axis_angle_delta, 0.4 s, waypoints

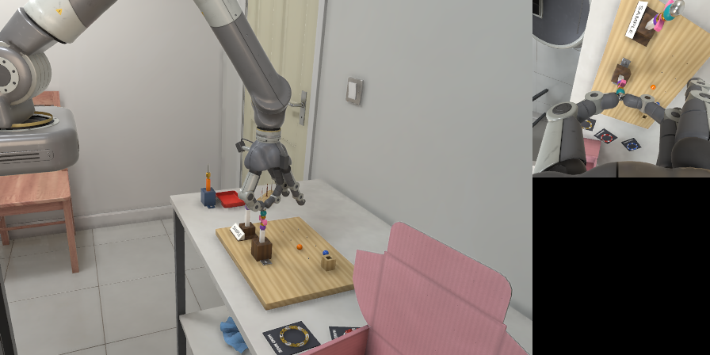R 575 -126 161, 0 0 -100, 94 34 0, 6, tips 0 -16 159, 30 112 167, 0 13 161, -30 107 171. Base. Camera 148 -997 602, 41 84 -35, 90 -42 5

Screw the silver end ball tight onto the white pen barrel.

position: 0.0 -0.1 -0.1; rotation: 0.00 0.00 -1.00 48.9; gripper: 0.0; thumb: 0.0 1.4 -0.8; index: 0.0 -0.5 0.3; middle: 0.0 -2.2 -1.4; ring: 0.0 0.1 -0.1
base: 0.0 0.0 0.0
